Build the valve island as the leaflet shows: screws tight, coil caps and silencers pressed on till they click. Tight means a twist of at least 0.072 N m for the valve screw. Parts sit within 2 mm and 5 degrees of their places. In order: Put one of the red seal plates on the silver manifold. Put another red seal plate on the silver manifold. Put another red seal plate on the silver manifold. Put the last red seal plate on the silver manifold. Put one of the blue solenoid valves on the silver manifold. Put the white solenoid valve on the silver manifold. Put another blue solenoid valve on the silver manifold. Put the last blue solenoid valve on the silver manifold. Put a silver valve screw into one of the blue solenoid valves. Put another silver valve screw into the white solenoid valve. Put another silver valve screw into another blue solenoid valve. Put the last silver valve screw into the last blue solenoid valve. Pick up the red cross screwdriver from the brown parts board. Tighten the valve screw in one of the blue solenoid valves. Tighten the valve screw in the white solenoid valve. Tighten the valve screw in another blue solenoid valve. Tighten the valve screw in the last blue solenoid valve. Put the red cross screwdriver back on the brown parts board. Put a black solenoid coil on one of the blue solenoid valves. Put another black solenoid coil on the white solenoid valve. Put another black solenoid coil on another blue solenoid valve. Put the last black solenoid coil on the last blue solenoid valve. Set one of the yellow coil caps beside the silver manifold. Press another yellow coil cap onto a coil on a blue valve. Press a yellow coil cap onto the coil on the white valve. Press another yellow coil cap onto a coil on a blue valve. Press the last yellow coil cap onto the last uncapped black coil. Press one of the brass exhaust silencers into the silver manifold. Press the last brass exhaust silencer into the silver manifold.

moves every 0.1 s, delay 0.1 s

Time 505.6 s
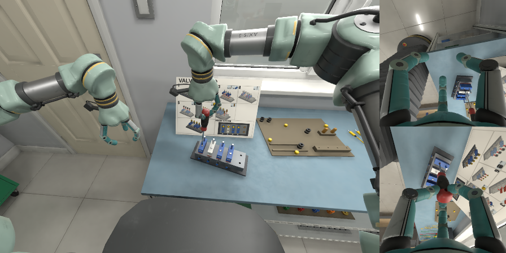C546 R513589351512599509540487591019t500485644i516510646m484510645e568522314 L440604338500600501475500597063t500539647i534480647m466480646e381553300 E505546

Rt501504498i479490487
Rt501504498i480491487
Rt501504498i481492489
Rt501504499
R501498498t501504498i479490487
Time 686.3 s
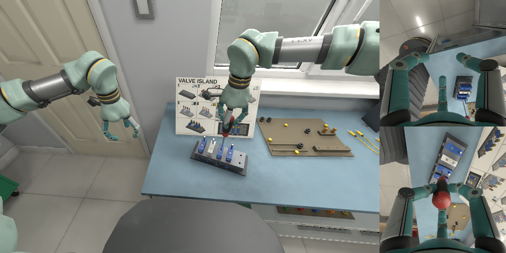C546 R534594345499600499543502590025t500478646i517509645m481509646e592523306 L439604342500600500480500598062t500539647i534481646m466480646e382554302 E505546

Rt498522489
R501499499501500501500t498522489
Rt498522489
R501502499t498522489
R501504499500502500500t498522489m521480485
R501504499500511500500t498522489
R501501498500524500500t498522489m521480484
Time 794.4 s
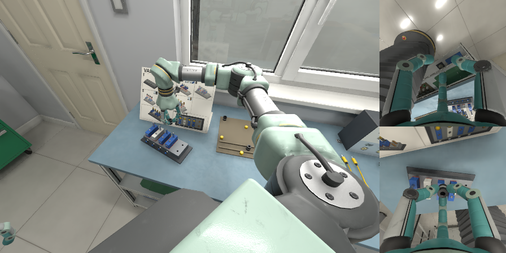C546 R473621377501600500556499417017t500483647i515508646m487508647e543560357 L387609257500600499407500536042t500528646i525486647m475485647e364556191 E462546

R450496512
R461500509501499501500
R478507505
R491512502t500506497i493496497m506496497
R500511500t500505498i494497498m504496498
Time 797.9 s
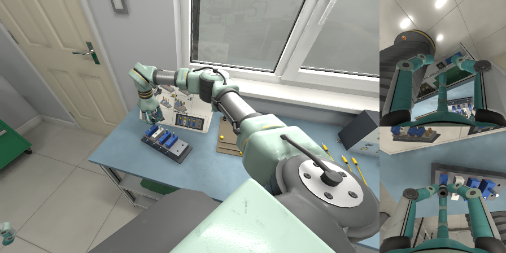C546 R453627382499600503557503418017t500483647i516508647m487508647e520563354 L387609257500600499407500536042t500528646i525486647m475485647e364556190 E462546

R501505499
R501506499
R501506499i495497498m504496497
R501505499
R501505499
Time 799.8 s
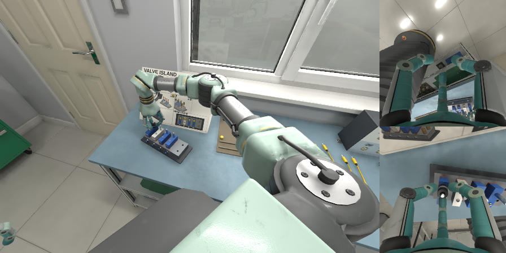C546 R453634382499600503557503418027t500478647i520511647m482510646e519567354 L387609257500600499407500536042t500528646i525486647m475485647e364556190 E462546

hold
Rm499501500
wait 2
R502492500
R502479499
R506467498
R514460494
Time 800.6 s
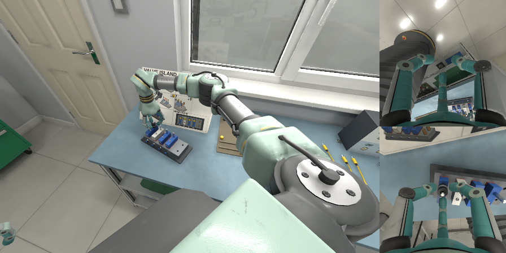C546 R453631382499600503557503418030t500477647i520511647m480512646e519565354 L387609257500600499407500536042t500528646i525486647m475485647e364556190 E462546

R529466489
R545480484
R556495481
R561502479499501500500
R561504478
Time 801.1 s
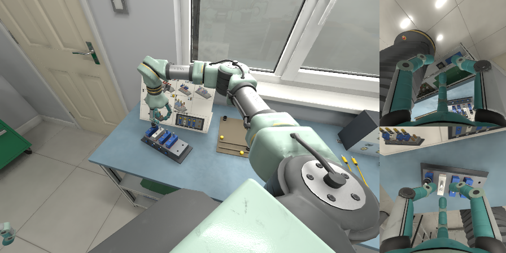C546 R467620377499600504557504418030t500477647i520511647m480512646e536559357 L387609257500600499407500536042t500528646i525486647m475485647e364556191 E462546

R560504478
R560503478
R560503478499501499500
R560503478
R560504477
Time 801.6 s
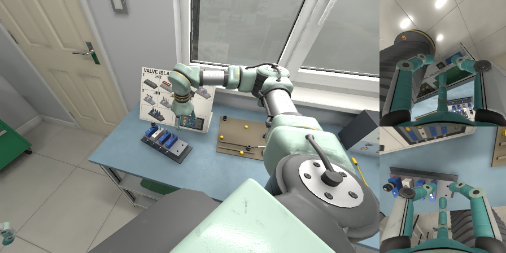C546 R494622368499600504556504417030t500477647i520512647m480512646e565560354 L387609257500600499407500536042t500528646i525486647m475485647e364556191 E462546

R560504479
R561504481499500500500
R561505488
R562507496498501499500
R558508510
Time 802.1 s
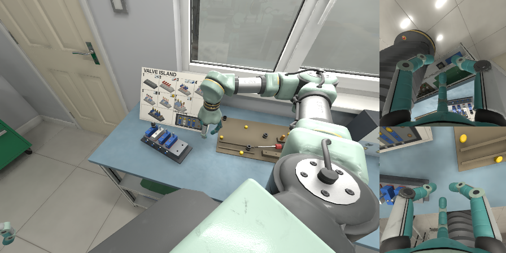C546 R522624360499600503555503417030t500477647i520512647m480512646e591559342 L386609257500600499407500536042t500528646i525486647m475485647e364556191 E462546

R553510524
R543511538
R533512549500501500500
R523511556
R516510559
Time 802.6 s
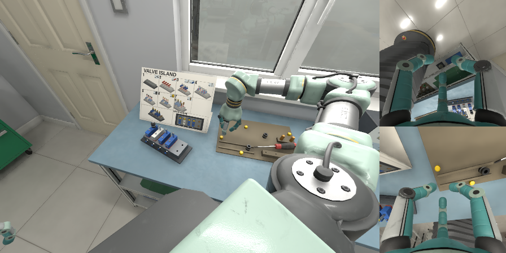C546 R544629372500600501554501416030t500477647i520512647m480512646e602557333 L386609257500600499407500536042t500528646i525486647m475485647e363556191 E462546

R511510560
R509510560500500499500
R509510559
R508510557
R507512548501501500500e455507524
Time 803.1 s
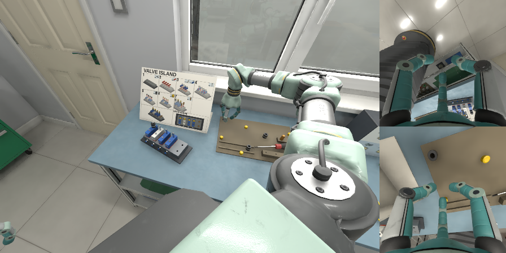C546 R550635399500600499554500416030t500477647i520512647m480512646e589561343 L386609257500600499407500536042t500528646i525486647m475485647e363556191 E462546

R504517530
R502516514
R500511503
hold
hold
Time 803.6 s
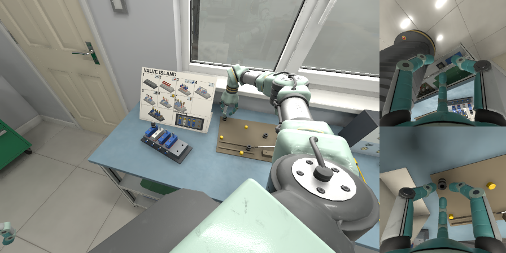C546 R552642413500600500553500415030t500477647i520512647m480512646e576565349 L386609257500600499407500536042t500528646i525486647m475485647e364556190 E462546

hold
R500498499
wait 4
R498497498
hold
hold
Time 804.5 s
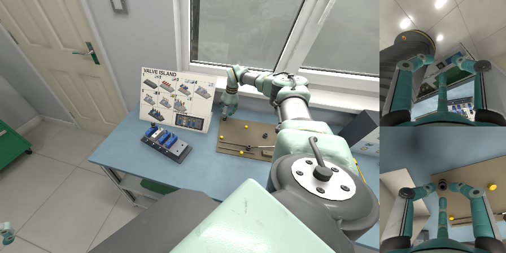C546 R551642413500600500553500415030t500477647i520512647m480512646e576565349 L386609257500600499407500536042t500528646i525486647m475485647e364556191 E462546

hold
R500507498t500497500i502501500m498501500
R500515498
R500518498500500499500i502501500m498501500
R499514498
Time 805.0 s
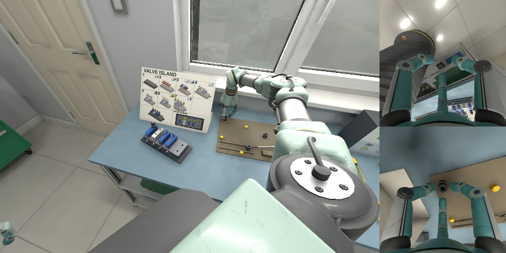C546 R551645413500600501553501415034t500474647i521512647m479512646e576566349 L386609257500600499407500536042t500528646i525486647m475485647e364556191 E462546

R500510498
hold
hold
hold
hold
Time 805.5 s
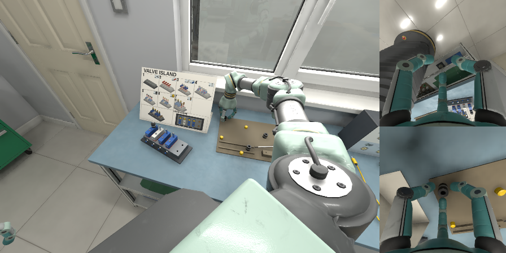C546 R551649413501600501553500415035t500474647i522513647m478513647e575568349 L386609257500600499407500536042t500528646i525486647m475485647e364556191 E462546

R500498499
hold
Rt500505500i496498500m503498500
Rt500506500i495497500m504498500
Rt500506500i495497500m504498500
Rt500506500i495497500m504498500
Rt500506500i495497500m504498500
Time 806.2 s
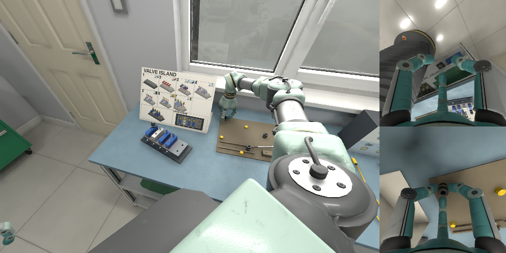C546 R551649413501600501553500415025t500480647i518510647m481511647e575568349 L386609257500600499407500536042t500528646i525486647m475485647e364556191 E462546

Rt500506500i497498500m504497500
Rt500500499i500500499m504497500
Rm504497500
Rt500504498i496497498m502499499
Rt500509497i491494496m505498497
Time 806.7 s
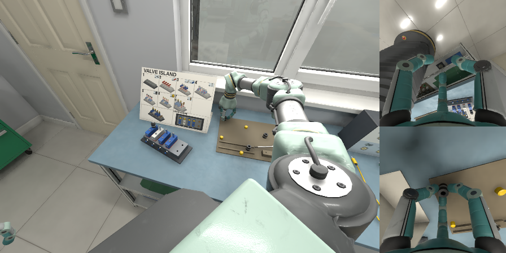C546 R551649413501600501553500415019t500482647i517510647m486508647e575568349 L386609257500600499407500536042t500528646i525486647m475485647e364556191 E462546

Rt500511496i488493495m507496495
Rt500509497m508495496
R500496498i490493496m508495496
R500484496
R499473492
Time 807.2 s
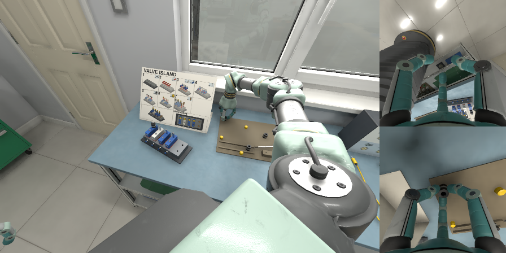C546 R551649413501600501553500415016t500485647i515510647m486508646e575568349 L386609257500600499407500536042t500528646i525486647m475485647e364556191 E462546

R497469476t500506497i493494496m506497497
R494474458
R492479443500501500500
R490482437500502501500i492493496m507496497
R489483435t500507497i492493495m508496496
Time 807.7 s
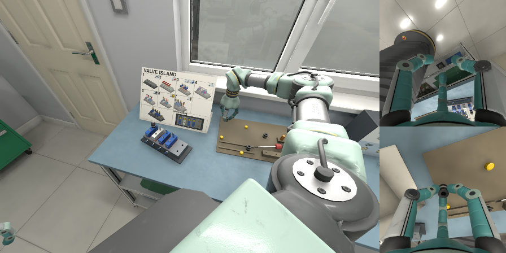C546 R549638398501600501553500415017t500485647i515510647m486508646e588561343 L386609257500600499407500536042t500528646i525486647m475485647e364556191 E462546

R488483435499502501500t500508497i491492495m509495496
R485483436499502500500
R480482438499502500500
R469481445499502500500m508496496
R459481453499502500500
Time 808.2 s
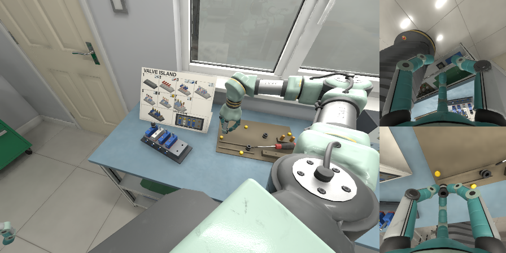C546 R542631369501600501550501413016t500485647i515509647m486508646e601557334 L386609257500600499407500536042t500528646i525486647m475485647e363556191 E462546

R448482468499502500500
R440484482499502500500t500507497i492494496m506496497
R436486497499502500500m505496497e446503537
R436488508499502500500t500506497i493495496
R437489515500502500500
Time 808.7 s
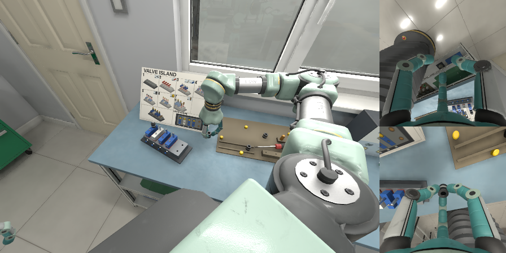C546 R517624359501600500547500412017t500485647i515509647m486508646e589559343 L386609257500600499407500536042t500528646i525486647m475485647e364556191 E462546

R438490518500502501500
R438491519
R438491520500502501500
R438491520
R438491520501502500500
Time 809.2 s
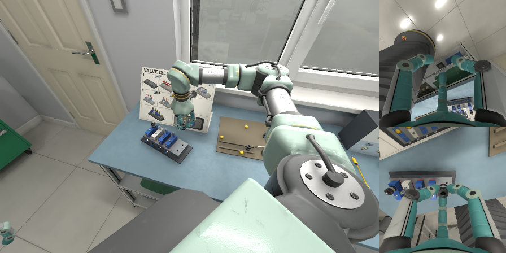C546 R489620368501600499544499410017t500484647i515509647m486508646e561558355 L386609257500600499407500536042t500528646i525486647m475485647e364555191 E462546

R440491519
R444492517t500508497i492493496m507496497
R457499513501501501500m508496496
R473508509t500509497i491493496
R488515504m508495496
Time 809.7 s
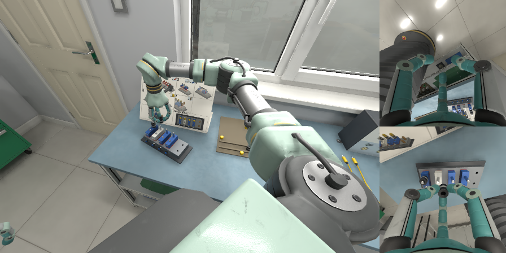C546 R465617375501600500543499410016t500485647i515509647m486508646e534557357 L387609257500600499407500536042t500528646i525486647m475485647e364555191 E462546

R497518502t500506497i493494496m505496497
R500513500i493494496
hold
Rt500507497
R501499499
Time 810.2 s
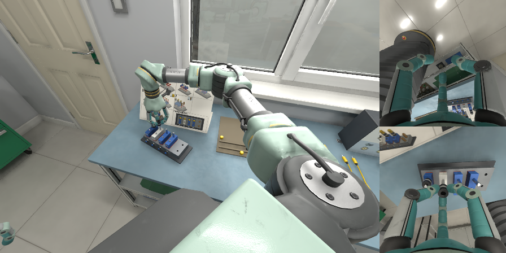C546 R462624377500600500543500409017t500484647i515509647m486508646e530560356 L387609257500600499407500536042t500528646i525486647m475485647e364555190 E462546

hold
R502499499
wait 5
R502499500
hold
hold
hold
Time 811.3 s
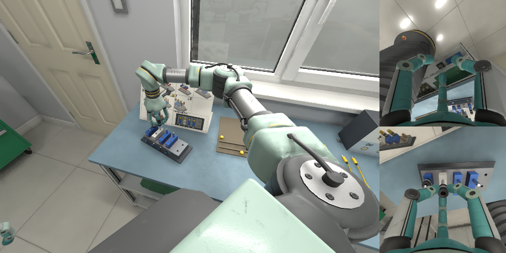C546 R462624377500600500543500410017t500484647i515509647m486508646e530561356 L387609257500600499407500536042t500528646i525486647m475485647e364555191 E462546

R501500499502500498500
R500501498504500497500
R500501498506500497500
R500500499505500498500
R501500499503500499500
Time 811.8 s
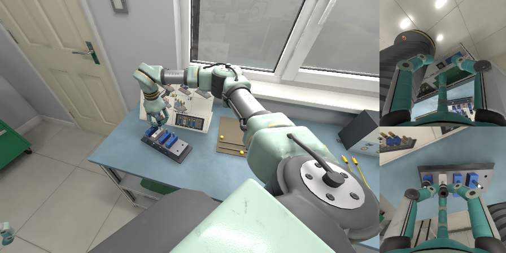C546 R462625377503600504543503410017t500484647i515509647m486508646e529560356 L387609257500600499407500536042t500528646i525486647m475485647e364555190 E462546

R501499499
hold
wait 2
R501499499501500500500
hold
R500499499
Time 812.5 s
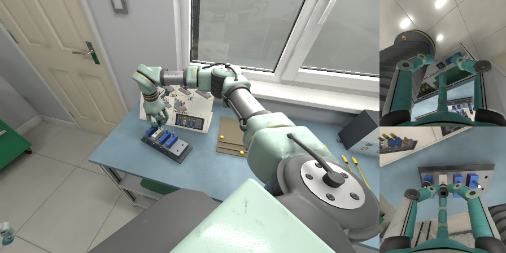C546 R462625377504600507543505410017t500484647i515509647m486508646e529560356 L387609257500600499407500536042t500528646i525486647m475485647e364555191 E462546

hold
R501500499
R501502499
R502504499
R501505499
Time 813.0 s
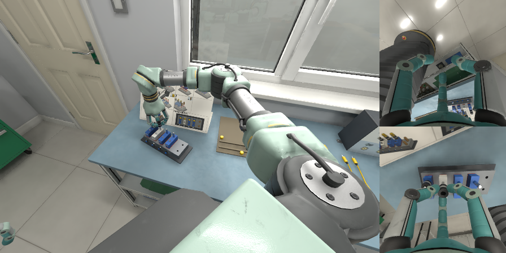C546 R462626377504600508543505410017t500484647i515509647m486508646e529560356 L387609257500600499407500536042t500528646i525486647m475485647e364555191 E462546

R501506499
R501506499
R501505499
R501505499
R501505499
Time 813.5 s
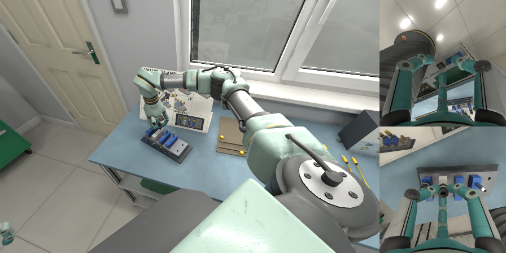C546 R462629376504600508543505410017t500484647i515509647m486508646e528562356 L387609257500600499407500536042t500528646i525486647m475485647e364555190 E462546

R501506499
R501506499
R501506499
R501505499
R501505499
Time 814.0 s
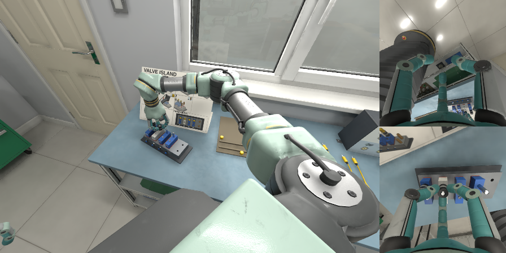C546 R462632377504600508543505410017t500484647i515509647m486508646e528564356 L387609257500600499407500536042t500528646i525486647m475485647e364555190 E462546

R501504499
Ri494494497m505497498
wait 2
Rt500505498i495496498m503498499
Rt500502499i498499499m501499499
Rt500499500i501500500m499500500
Rt500498500i502501500m498501500
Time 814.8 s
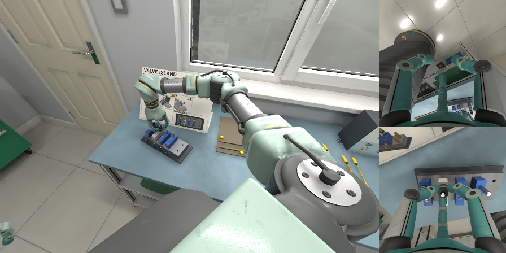C546 R462633377504600508543505410018t500483648i516509647m485508646e528565356 L387609257500600499407500536042t500528646i525486647m475485647e364555191 E462546

Rt500497500i503502500m497502500
Rt500495500i504502500m496503500
Rt500494499m496503500
Rt500496499i502501499
Rt500499499
Rm499500501
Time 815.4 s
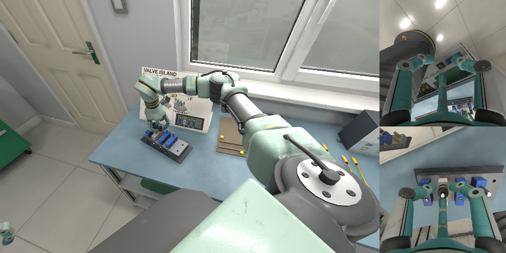C546 R462634376504600508543505410029t500477647i520511647m481511646e528565356 L387609257500600499407500536042t500528646i525486647m475485647e364555191 E462546

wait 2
R501495500i499500500
R502484500
R505472499
R518466497
R534471495
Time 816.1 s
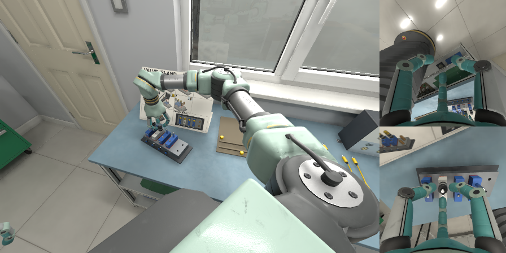C546 R463628376504600508543505410030t500477646i520511646m480511647e529563356 L387609257500600499407500536042t500528646i525486647m475485647e364555190 E462546

R551483494
R561494493499500501500
R566501492498500501500
R566503492
R565503492498500500500
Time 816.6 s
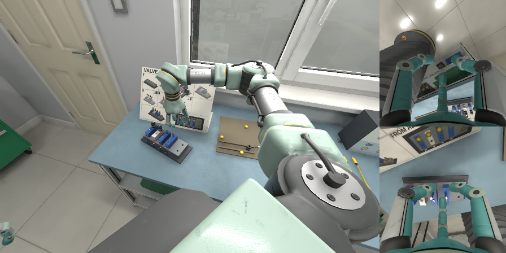C546 R484622374503600508543506410030t500477646i520511646m480511647e551558357 L387609257500600499407500536042t500528646i525486647m475485647e364555190 E462546

R565503492
R565503492498501500500
R565504493
R565504495
R565505497499500500500
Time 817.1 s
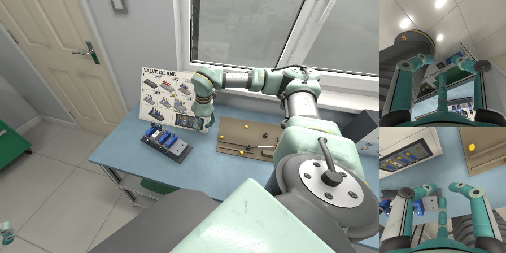C546 R516624371502600505542504409030t500477646i520511646m480511647e579558348 L386609257500600499407500536042t500528646i525486647m475485647e364555191 E462546

R566505498
R566506499498500500500
R565506501
R564508503499500501500
R564508505
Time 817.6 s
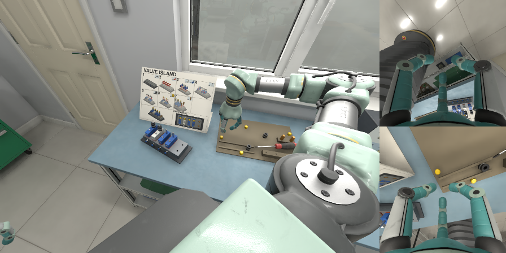C546 R546628371502600503542502409030t500477646i520511646m480511647e602556334 L386609257500600499407500536042t500528646i525486647m475485647e363555191 E462546

R565509506499500501500
R564509507
R564509508499500500500
R563509509
R563510509499500500500
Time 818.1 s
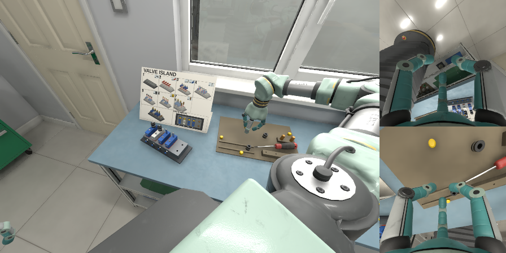C546 R575632375500600501542501409030t500477646i520511646m480511647e614553320 L386609257500600499407500536042t500528646i525486647m475485647e363556191 E462546

R563510509
R558512508e504502495
R541516505500501500500
R522519502
R507513500
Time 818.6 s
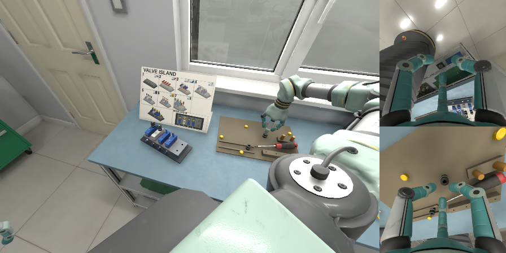C546 R599639379500600500541500409030t500477646i520511646m480511647e616552316 L386608257500600499407500536042t500528646i525486647m475485647e363555191 E462546

hold
hold
hold
R500499499
R500499499
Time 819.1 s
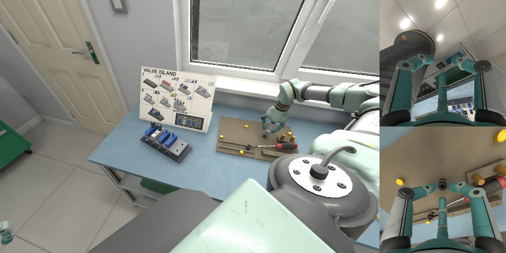C546 R600641379500600500541500409030t500477646i520511646m480511647e616553317 L386608257500600499407500536042t500528646i525486647m475485647e363555191 E462546

hold
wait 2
R499498498
R498498498
hold
R499498499
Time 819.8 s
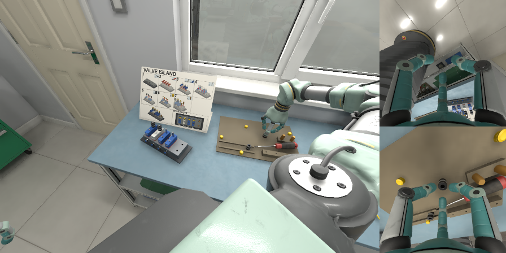C546 R600641379500600500541500409030t500477646i520511646m480511647e616553317 L386608257500600499407500536042t500528646i525486647m475485647e363555191 E462546

hold
hold
R501506499500499500500t500497500i503502500m498502500
R502514499
R501518499
R501514499
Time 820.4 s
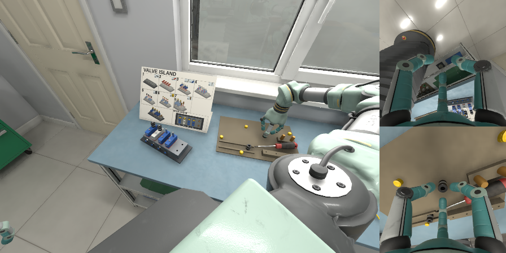C546 R600645379500600500542500409035t500474646i522513646m478513647e615553318 L386608257500600499407500536042t500528646i525486647m475485647e363555191 E462546

R500507499
R500502499
hold
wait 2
Rt500505500i496498500m505497500
hold
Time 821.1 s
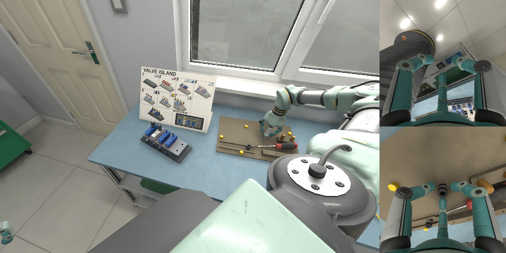C546 R600648379500600500542500409036t500474646i523513646m478513647e614554319 L386608257500600499407500536042t500528646i525486647m475485647e363555191 E462546

Rt500505500i496498500m505497500
Rt500505500i496497500m505497499
Rt500504500i496497500m505497499
Rt500505500i496497500m505497500
Rt500500501i496498500m500499500
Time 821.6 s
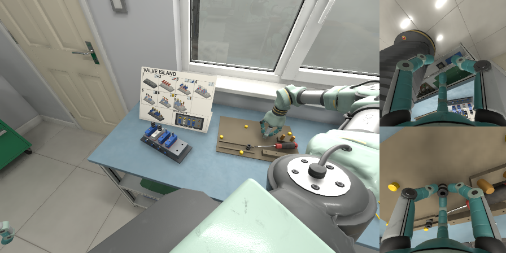C546 R600648379500600500542500409021t500481646i517510647m485509646e614554319 L386608257500600499407500536042t500528646i525486647m475485647e363555191 E462546

Rt500501499i498499499m502499499
Rt500505498i494497497m506496497
Ri495497497m507496497
Rt500505498
hold
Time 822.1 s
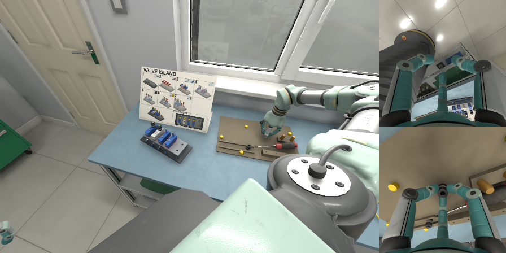C546 R600648379500600500542500409018t500483647i515509646m486508647e614554319 L386608257500600499407500536042t500528646i525486647m475485647e363555191 E462546

Rm505497497
hold
hold
R497485498
R492472497
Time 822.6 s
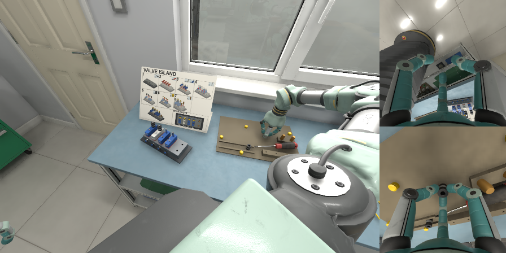C546 R600648379500600500542500409018t500483646i515508646m486509646e614554319 L386608257500600499407500536042t500528646i525486647m475485647e363555191 E462546

R473467495
R454473493
R439479491
R435482491
R435483491
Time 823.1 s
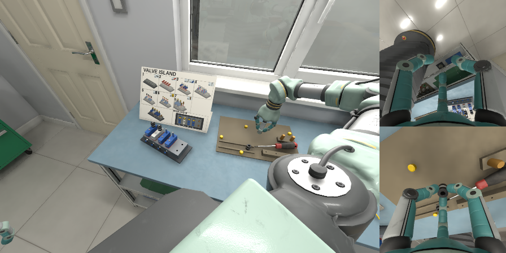C546 R586637378500600500542500409018t500483646i515508646m486509646e615552318 L386608257500600499407500536042t500528646i525486647m475485647e363555191 E462546

R435483491
R435483491
R434484491i494498498m504496498e476507529
R434485492e471506532
R434485493e465504535
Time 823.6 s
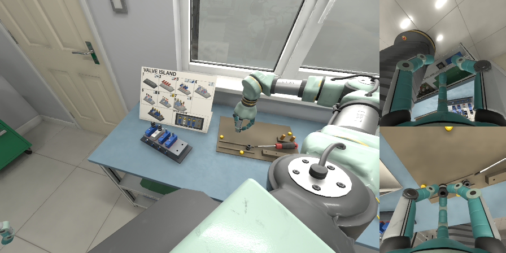C546 R557630374500600500542500409018t500483646i515509646m486509646e608555327 L386608257500600499407500536042t500528646i525486647m475485647e363555191 E462546

R434487494e460503536
R433487495
R433488496
R433488496
R434489498
